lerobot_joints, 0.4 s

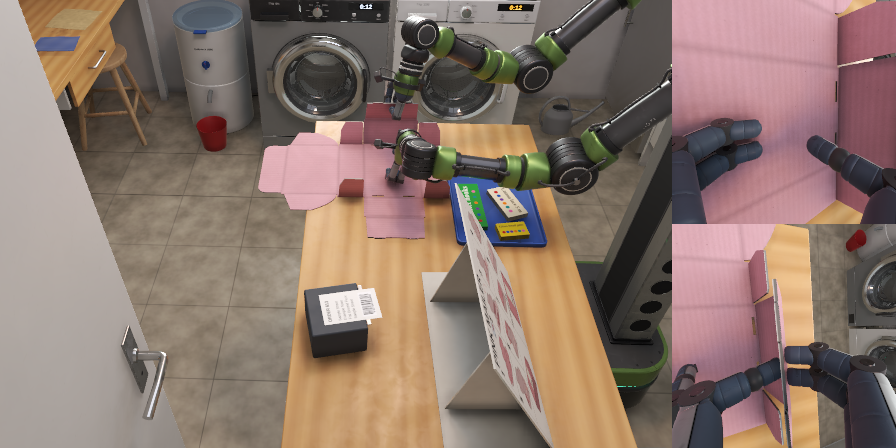R joints -14 39 81 18 -103 102, 700 -91 110, 26 -32 -91, 1 -94 34, 0, tips 0 -7 128, 12 7 130, -12 7 130. L joints -1 31 66 71 -85 83, 692 31 22, 24 -52 -82, -12 -86 50, 39, tips 0 29 129, 12 -28 130, -12 -27 131. Torso joints 606. Base. Camera 794 1318 1025, 3 -72 -69, -100 -4 0
{"right_j1.pos": -13.6, "right_j2.pos": 38.7, "right_j3.pos": 81.0, "right_j4.pos": 18.0, "right_j5.pos": -102.7, "right_j6.pos": 101.9, "right_grip.pos": 0, "right_thumb_x.pos": 0.0, "right_thumb_y.pos": -7.2, "right_thumb_z.pos": 128.3, "right_index_x.pos": 11.5, "right_index_y.pos": 7.5, "right_index_z.pos": 129.6, "right_middle_x.pos": -11.5, "right_middle_y.pos": 7.5, "right_middle_z.pos": 129.8, "left_j1.pos": -1.3, "left_j2.pos": 30.9, "left_j3.pos": 66.0, "left_j4.pos": 71.4, "left_j5.pos": -85.1, "left_j6.pos": 82.7, "left_grip.pos": 31, "left_thumb_x.pos": 0.0, "left_thumb_y.pos": 29.2, "left_thumb_z.pos": 129.3, "left_index_x.pos": 11.5, "left_index_y.pos": -27.9, "left_index_z.pos": 130.2, "left_middle_x.pos": -11.5, "left_middle_y.pos": -26.7, "left_middle_z.pos": 131.1, "t1.pos": 606.2, "forward.pos": 0.0, "left.pos": 0.0, "turn_left.pos": 0.0}

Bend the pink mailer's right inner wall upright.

{"right_j1.pos": -7.2, "right_j2.pos": 36.9, "right_j3.pos": 82.8, "right_j4.pos": 30.5, "right_j5.pos": -100.9, "right_j6.pos": 101.0, "right_grip.pos": 0, "right_thumb_x.pos": 0.0, "right_thumb_y.pos": 5.3, "right_thumb_z.pos": 119.6, "right_index_x.pos": 11.5, "right_index_y.pos": -2.9, "right_index_z.pos": 123.6, "right_middle_x.pos": -11.5, "right_middle_y.pos": -3.1, "right_middle_z.pos": 123.6, "left_j1.pos": -0.6, "left_j2.pos": 31.2, "left_j3.pos": 61.4, "left_j4.pos": 74.3, "left_j5.pos": -84.9, "left_j6.pos": 78.5, "left_grip.pos": 40, "left_thumb_x.pos": 0.0, "left_thumb_y.pos": 29.4, "left_thumb_z.pos": 129.4, "left_index_x.pos": 11.5, "left_index_y.pos": -27.6, "left_index_z.pos": 130.1, "left_middle_x.pos": -11.5, "left_middle_y.pos": -50.8, "left_middle_z.pos": 134.5, "t1.pos": 604.9, "forward.pos": 0.0, "left.pos": 0.1, "turn_left.pos": 0.0}
